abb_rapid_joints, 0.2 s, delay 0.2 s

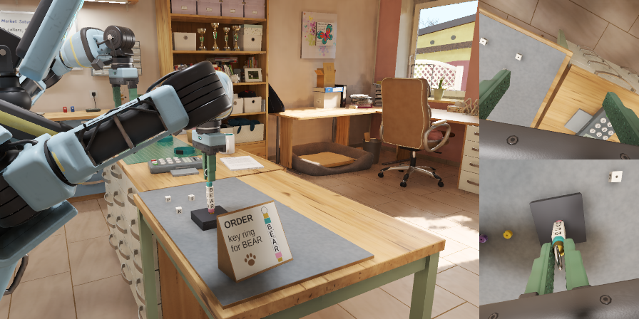R joints 148 28 -112 91 115 -83 66, 534 -141 142, -1 -1 -100, 16 99 -1, 13. L joints 161 38 -98 95 -56 104 -121, 458 196 307, 0 0 -100, 0 100 0, 110. Torso joints 371. Base. Camera -3 -913 425, 62 74 -25, 77 -64 -1
T_ROB_R: MoveAbsJ [148.1,27.6,-111.9,91.1,115.2,-83.2,66.3], vmax, fine, tool0;
T_ROB_R: g_MoveTo 13.1;
T_ROB_L: MoveAbsJ [160.8,38.1,-98.2,94.8,-56.1,104.4,-121.3], vmax, fine, tool0;
T_ROB_L: g_MoveTo 110.0;
Set_torso [370.5];
Set_base [0.0,0.0,0.0];

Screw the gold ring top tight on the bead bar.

T_ROB_R: MoveAbsJ [149.2,27.1,-113.3,90.9,116.3,-82.7,71.3], vmax, fine, tool0;
T_ROB_R: g_MoveTo 8.1;
T_ROB_L: MoveAbsJ [160.9,38.1,-98.2,94.8,-56.0,104.5,-121.3], vmax, fine, tool0;
Set_base [-0.1,0.0,0.0];
